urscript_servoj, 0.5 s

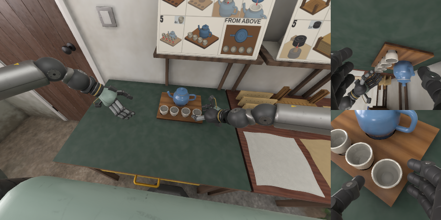R joints 98 56 -125 124 -17 -26 -171, 554 -128 846, 56 45 -69, 62 -78 0, 65, tips 0 -42 145, 23 40 146, 0 41 146, -23 41 146. L joints 103 77 -108 116 -48 23 -28, 497 240 923, 18 -63 -75, 96 27 1, 100, tips 0 60 145, 23 -58 147, 0 -58 146, -23 -58 146. Torso joints 661. Base. Camera 129 10 1381, 62 8 -78, 13 -99 0
servoj([1.7125, 0.9841, -2.1757, 2.1590, -0.3025, -0.4456, -2.9772]) # right
rq_move(123) # right
set_thumb([0.000, -0.042, 0.145]) # right
set_index([0.023, 0.040, 0.146]) # right
set_middle([0.000, 0.041, 0.146]) # right
set_ring([-0.023, 0.041, 0.146]) # right
servoj([1.8036, 1.3357, -1.8844, 2.0244, -0.8457, 0.3956, -0.4927]) # left
rq_move(54) # left
set_thumb([0.000, 0.060, 0.145]) # left
set_index([0.023, -0.058, 0.147]) # left
set_middle([0.000, -0.058, 0.146]) # left
set_ring([-0.023, -0.058, 0.146]) # left
set_torso([0.661])
set_base([0.000, 0.000, 0.0000])

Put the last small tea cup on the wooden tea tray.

servoj([1.7910, 1.0822, -2.1664, 2.2733, -0.4161, -0.4826, -2.8979]) # right
rq_move(122) # right
set_thumb([0.000, -0.043, 0.145]) # right
set_index([0.023, 0.041, 0.146]) # right
rq_move(53) # left
